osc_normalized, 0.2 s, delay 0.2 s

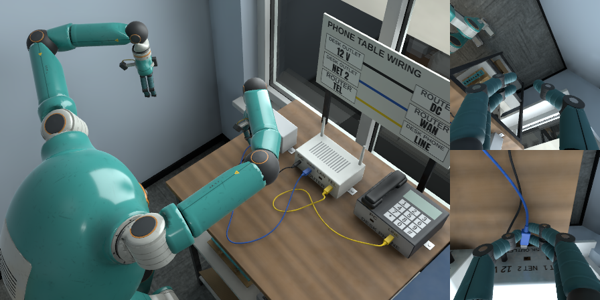R 598 -15 50, 0 0 -100, 0 100 0, 7, tips 0 -12 145, 12 12 147, -12 12 147. L 438 364 134, 0 -1 -100, 56 83 -1, 28, tips 0 23 146, 12 -22 147, -12 -22 146. Base. Camera -48 -783 1175, 37 54 -76, 78 -62 -7

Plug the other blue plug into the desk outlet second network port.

[0.050, -0.002, 0.004, 0.036, 0.078, 0.134, 1.00, 0.000, 0.000, 0.000, 0.000, 0.000, 0.000, 0.000, 0.000, 0.000, 0.000, 0.000, 0.000, 0.000, 0.000, 0.000, 0.56, 0.000, 0.000, 0.000, 0.000, 0.000, 0.000, 0.000, 0.000, 0.000, 0.000, 0.000, 0.000]
